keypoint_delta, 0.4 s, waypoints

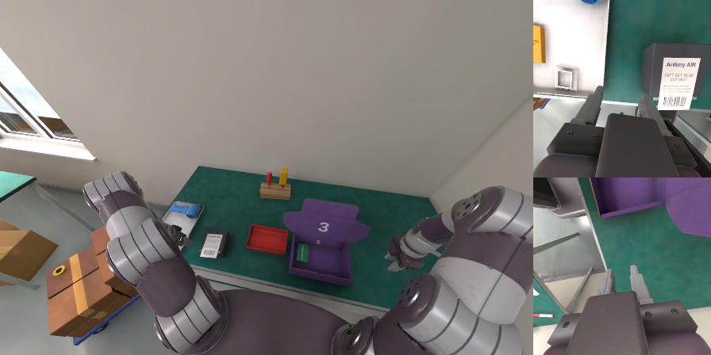R 455 673 246, 1 100 0, 21 -1 98, 30. L -386 787 380, 8 97 24, 97 -2 -26, 65. Base. Head 12 44. Camera 904, 0 70 72, 100 0 0

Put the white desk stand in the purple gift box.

R500500500 L388510522498500502498498502 B500500500 E500500
